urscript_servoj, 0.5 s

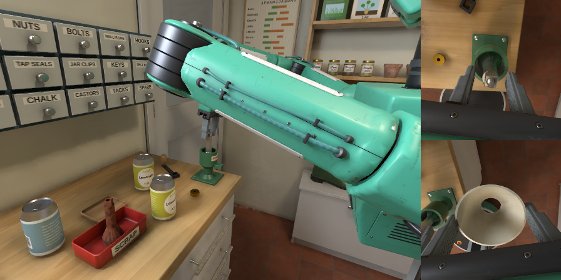R joints 114 49 -95 89 -75 102 -135, 616 -312 262, 1 1 -100, -6 -100 -1, 89. L joints 111 1 -100 84 -77 81 -108, 566 -129 174, 15 -2 -99, -16 -99 -1, 42. Torso joints 577. Camera 257 563 412, 38 -87 -33, -91 -41 3
servoj([1.9838, 0.8483, -1.6604, 1.5602, -1.3020, 1.7802, -2.3547]) # right
rq_move(49) # right
servoj([1.9348, 0.0159, -1.7374, 1.4617, -1.3445, 1.4136, -1.8868]) # left
rq_move(158) # left
set_torso([0.577])

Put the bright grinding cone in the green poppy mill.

servoj([1.9950, 0.7846, -1.6313, 1.6028, -1.2658, 1.7862, -2.2406]) # right
rq_move(72) # right
servoj([2.0470, 0.1083, -1.6371, 1.6060, -1.2537, 1.5095, -1.8184]) # left
